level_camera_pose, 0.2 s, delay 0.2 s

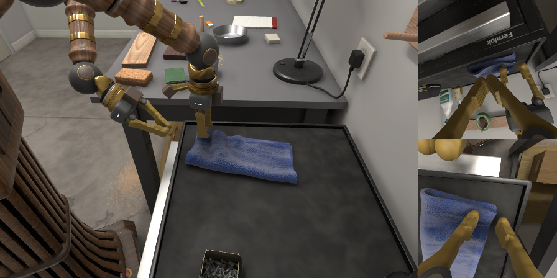R -19 442 524, 0 100 0, 23 0 97, 30. L -118 416 487, 79 58 -19, 23 0 97, 0. Camera 1353, -1 68 73, 100 2 0
R495611381500600500523500597030 L471604372579558481523500597000

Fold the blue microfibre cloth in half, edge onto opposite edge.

R496604381500600500523500597030
